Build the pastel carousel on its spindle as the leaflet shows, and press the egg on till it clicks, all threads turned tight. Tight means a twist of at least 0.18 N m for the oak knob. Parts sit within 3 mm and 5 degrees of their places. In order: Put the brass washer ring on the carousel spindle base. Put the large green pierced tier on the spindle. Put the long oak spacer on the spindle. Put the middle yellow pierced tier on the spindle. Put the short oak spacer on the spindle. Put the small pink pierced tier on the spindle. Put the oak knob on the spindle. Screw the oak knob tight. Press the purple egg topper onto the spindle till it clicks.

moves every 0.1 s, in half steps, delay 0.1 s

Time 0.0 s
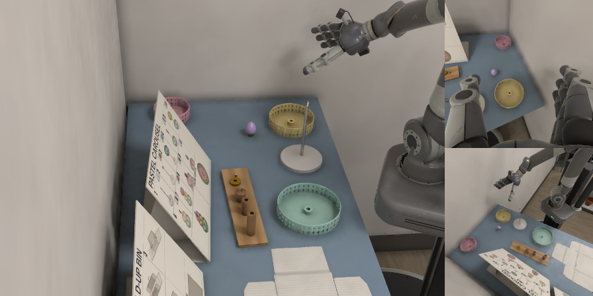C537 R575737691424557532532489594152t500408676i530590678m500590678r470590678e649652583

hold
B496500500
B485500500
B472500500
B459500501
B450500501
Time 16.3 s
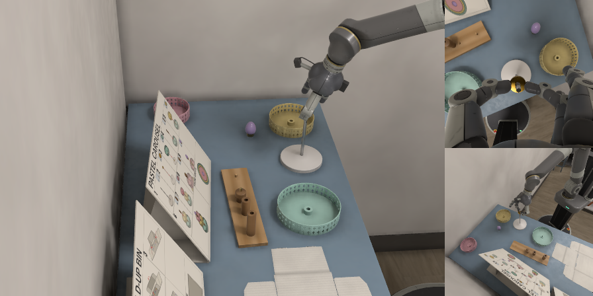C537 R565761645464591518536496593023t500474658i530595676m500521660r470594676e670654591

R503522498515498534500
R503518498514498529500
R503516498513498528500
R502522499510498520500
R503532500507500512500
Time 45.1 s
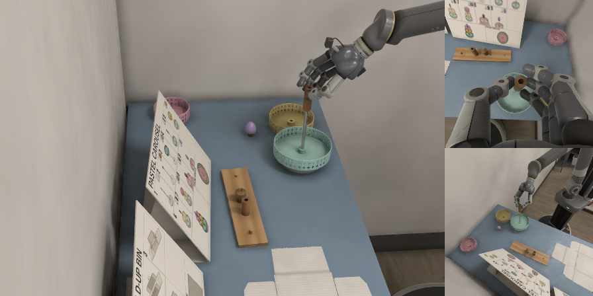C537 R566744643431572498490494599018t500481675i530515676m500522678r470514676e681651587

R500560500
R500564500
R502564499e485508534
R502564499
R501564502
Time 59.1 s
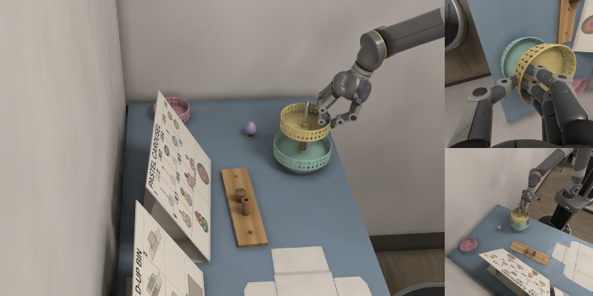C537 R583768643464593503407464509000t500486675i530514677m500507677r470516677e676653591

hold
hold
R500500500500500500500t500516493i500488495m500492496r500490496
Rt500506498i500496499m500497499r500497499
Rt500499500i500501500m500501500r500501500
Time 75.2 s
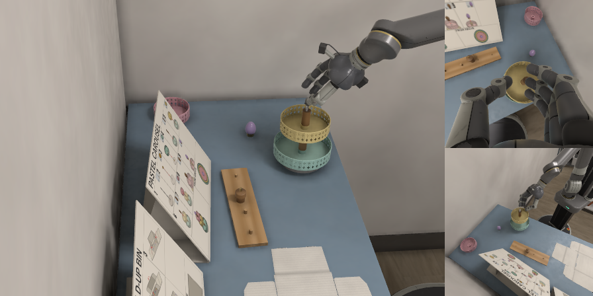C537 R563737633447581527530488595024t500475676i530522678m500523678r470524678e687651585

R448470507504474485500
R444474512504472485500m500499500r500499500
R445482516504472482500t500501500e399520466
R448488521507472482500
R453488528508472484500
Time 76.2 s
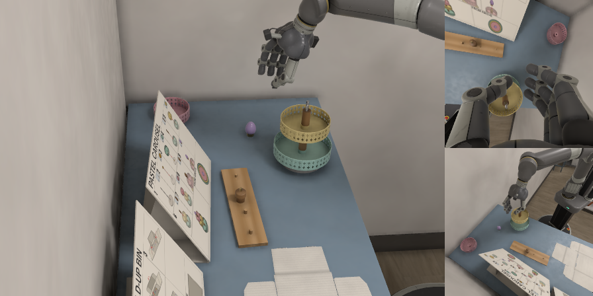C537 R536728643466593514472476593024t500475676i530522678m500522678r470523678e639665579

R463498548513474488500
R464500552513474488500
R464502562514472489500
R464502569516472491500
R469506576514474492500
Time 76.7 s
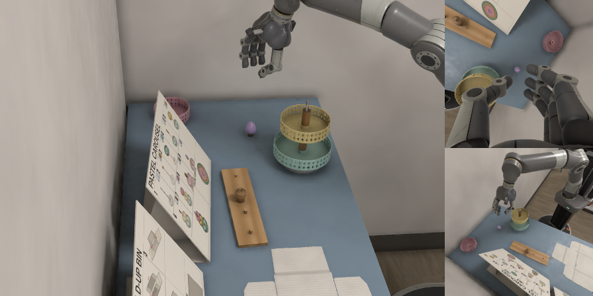C537 R526728658474595518445470578024t500475676i530522678m500522678r470523678e623679593

R474510579514478495500
R485514566510482497500
R491514544507488500500
R496508521506494501500
R498504507
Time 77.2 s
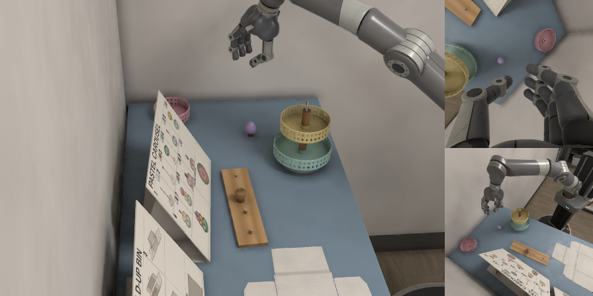C537 R521731675475594523431466564024t500475676i530522678m500522678r470523678e617690605

hold
hold
R501498502 B501500500
B509500500
B522500500
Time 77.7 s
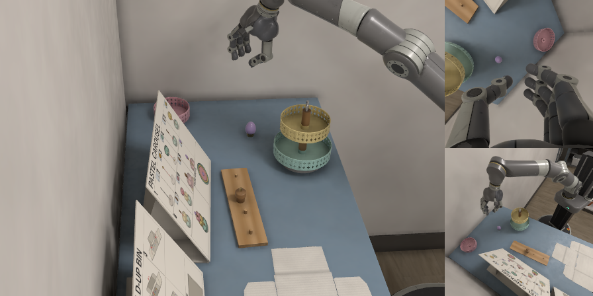C537 R521731676475594523431465564024t500475676i530522678m500522678r470523678e616690605

B535500500
B545500500
B554500499
B558500499
B560500499
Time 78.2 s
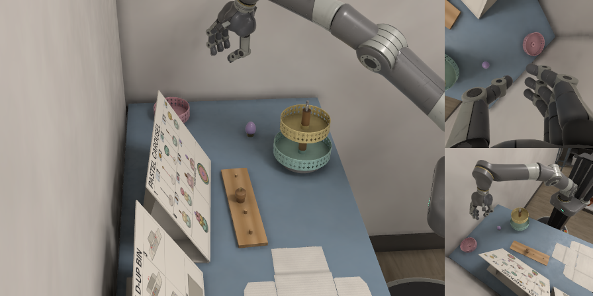C537 R499731684474594523431465564024t500475676i530522678m500522678r470523678e592690614

B558500499
B553500500
B544500500
R502498499 B533500499
R503496498500500500500 B521500499
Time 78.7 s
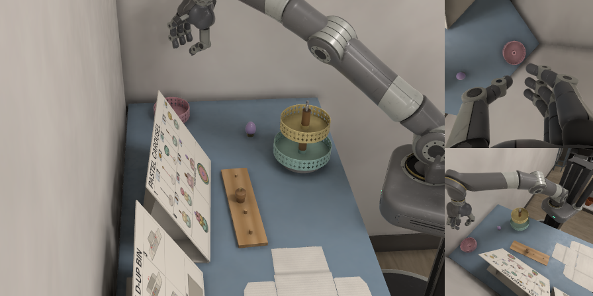C537 R472732694475594523431466564024t500475676i530522678m500522678r470523678e567690624

hold
hold
hold
hold
hold
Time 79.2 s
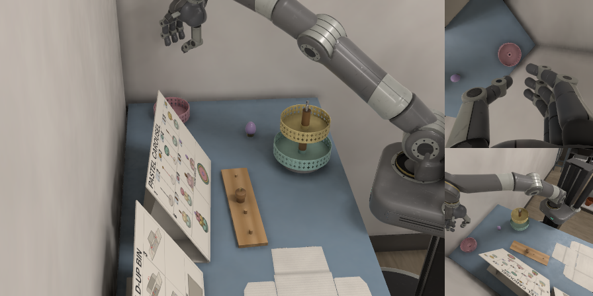C537 R469731695475594523432466564024t500475676i530522678m500522678r470523678e565690624

R500500500
hold
hold
R502520499
R504540495
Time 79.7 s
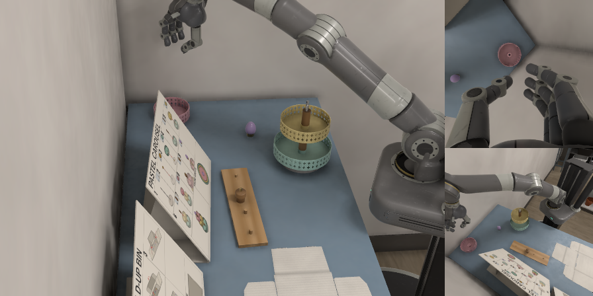C537 R469732696475594523432466564024t500475676i530522678m500522678r470523678e565690624

R504560489
R508576487
R507586490
R502584493
R502582499
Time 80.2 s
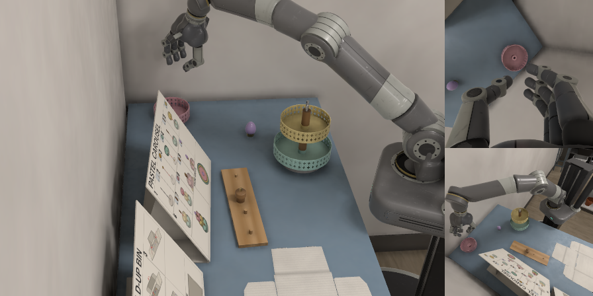C537 R470752693475594523432466564024t500475676i530522678m500522678r470523678e566686617

R502582499
R502580499
R500578500
R500578500
R501574502
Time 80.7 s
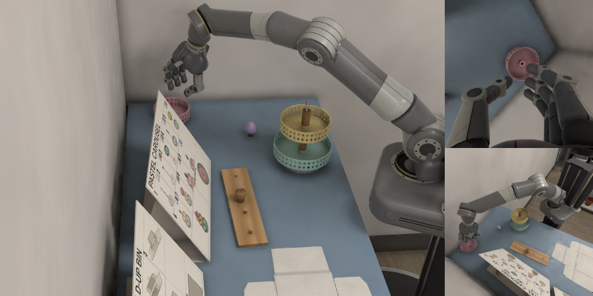C537 R470774693475594523431466564024t500475676i530522678m500522678r470523678e563690616

R500560500
R500544500
R502524499
hold
hold
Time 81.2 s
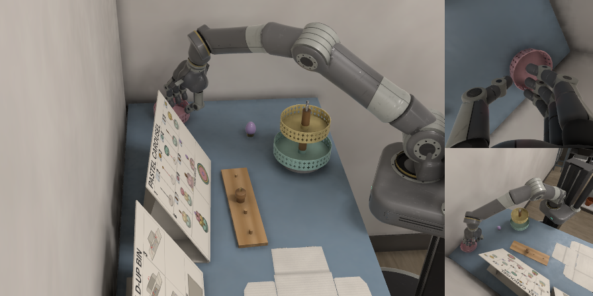C537 R470787693475594523432466564024t500475676i530522678m500522678r470523678e561692617

R500498500
R500502500
R501516502
R501532502e490514497
R500540500
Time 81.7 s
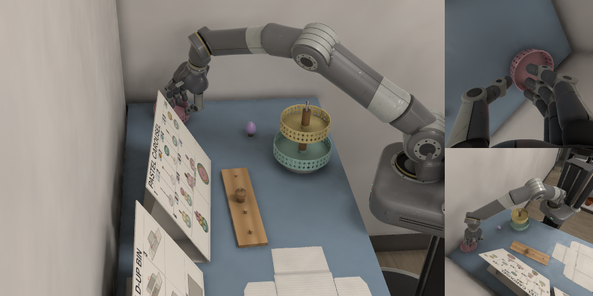C537 R471790693475594523432466564024t500475676i530522678m500522678r470523678e560694617

R500542500500498500500
R501536502
R501530502
R499518498
hold
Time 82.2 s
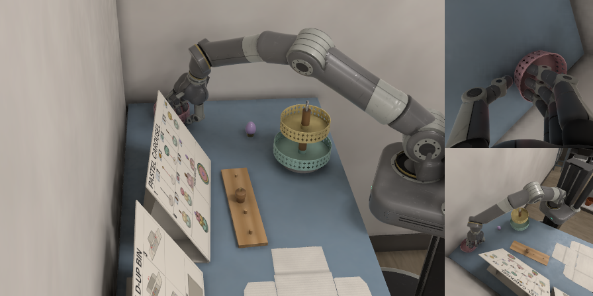C537 R471799693475594523431466564024t500475676i530522678m500522678r470523678e558697618

hold
Rt500505500i500496500m500496500r500495500
Rt500506500i500495500
Rt500506500i500499500m500496500r500494500
Rt500506500i500501500m500495500r500494500
Rt500506500r500494500
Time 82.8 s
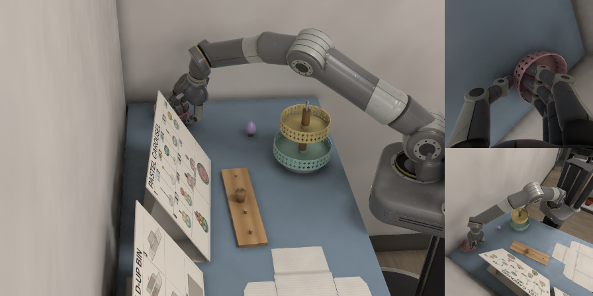C537 R470799693475594523431466564015t500481676i530520678m500518678r470518679e558697618

Rt500503500m500495501r500500499
Rt500500499m500495500r500501499
Rm500495500
Rm500494500
Rm500495500
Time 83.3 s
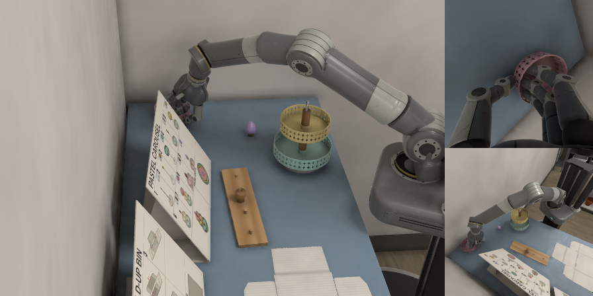C537 R471799693475594523431466564006t500482676i530522678m500511678r470518678e558697618

Rt500506498i500496499m500498499r500497499
Rt500515494i500491497m500495496r500492497
Rt500524489i500486495m500491494r500487495
Rt500524488i500486495m500489495r500486495
R500496500r500485494
R500486500
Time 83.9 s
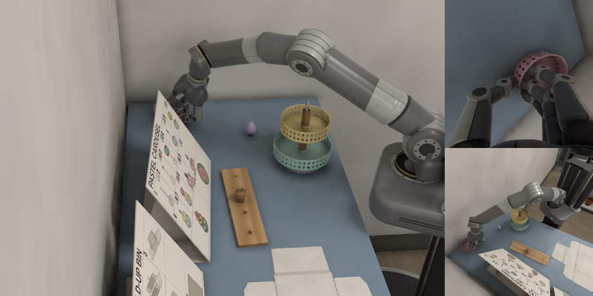C537 R471799693475594523431466564000t500486674i530519678m500508677r470516678e558697618

R500472500
R500460500
R502456499
R500458500
R501462502
